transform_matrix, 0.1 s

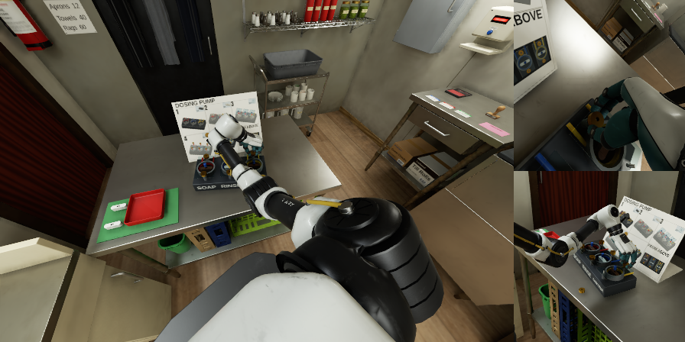R 522 -423 105, -1 0 -100, -28 -96 0, 17, tips 15 30 124, 24 63 126, 6 62 126, -10 40 60, -21 40 54. Base. Head -40 50. Camera 53 -54 682, 49 -41 -77, -64 -77 0
matrix: 0.960 -0.281 -0.005 0.522 -0.281 -0.960 0.002 -0.423 -0.005 0.000 -1.000 0.105; gripper: 0.017; thumb: 0.015 0.030 0.124; index: 0.024 0.063 0.126; middle: 0.006 0.062 0.126; ring: -0.010 0.040 0.060; little: -0.021 0.040 0.054
base: 0.000 0.000 0.000
head: -0.698 0.872

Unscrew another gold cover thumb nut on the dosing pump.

matrix: 0.980 0.200 -0.003 0.522 0.200 -0.980 0.009 -0.424 -0.001 -0.010 -1.000 0.105; gripper: 0.002; thumb: 0.018 0.057 0.114; index: 0.022 0.048 0.121; middle: 0.006 0.048 0.120; ring: -0.010 0.041 0.058; little: -0.021 0.040 0.053
